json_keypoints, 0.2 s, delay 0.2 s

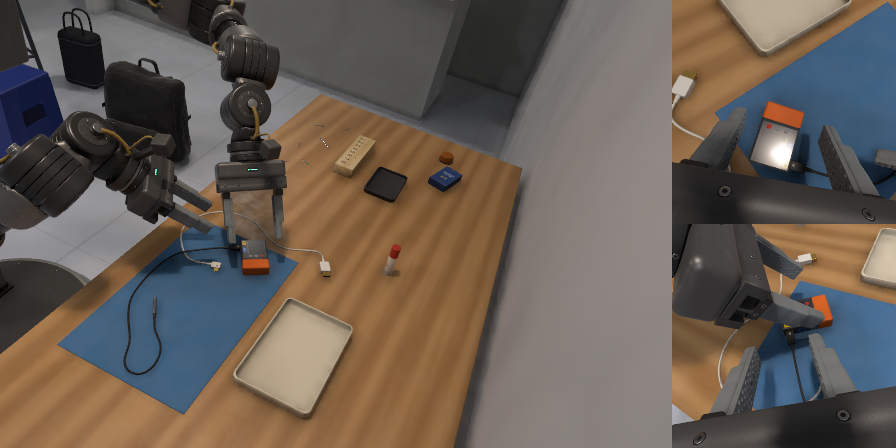R 608 19 885, 67 42 -61, 53 -85 0, 46. L 694 40 865, 40 -49 -77, -79 -61 -2, 68. Camera 935 -526 1425, -15 76 -64, 93 33 18
{"right": {"points": [527.1, -31.2, 958.2, 590.3, 47.0, 884.9, 625.4, -9.2, 885.0]}, "left": {"points": [646.0, 99.2, 958.1, 659.0, 12.9, 864.6, 728.7, 67.1, 866.0]}}

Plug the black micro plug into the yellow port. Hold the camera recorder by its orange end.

{"right": {"points": [519.9, -40.0, 976.9, 582.4, 37.9, 902.5, 617.4, -18.5, 902.5]}, "left": {"points": [634.5, 98.3, 966.9, 659.2, 10.9, 876.9, 723.2, 71.9, 878.6]}}
